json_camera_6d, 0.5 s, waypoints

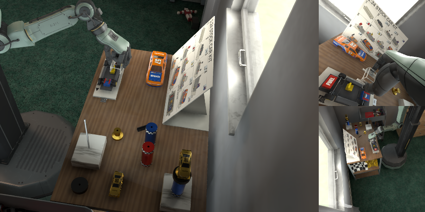R -175 -182 1362, -10 70 71, 96 25 -11, 25, tips 20 25 149, 20 85 150, 8 53 77, -13 50 69. Camera 1850, 9 -63 -77
{"arm": {"position": [-0.175, -0.182, 1.362], "rotation": [0.258, -0.673, 0.693, 0.961, 0.252, -0.113], "gripper": 0.025, "thumb": [0.020, 0.025, 0.149], "index": [0.020, 0.085, 0.150], "middle": [0.008, 0.053, 0.077], "ring": [-0.013, 0.050, 0.069]}}

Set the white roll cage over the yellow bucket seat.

{"arm": {"position": [-0.214, -0.177, 1.413], "rotation": [0.119, -0.701, 0.703, 0.988, 0.153, -0.014], "gripper": 0.011, "thumb": [0.021, 0.039, 0.146], "index": [0.022, 0.072, 0.147], "middle": [0.008, 0.053, 0.076], "ring": [-0.013, 0.051, 0.067]}}
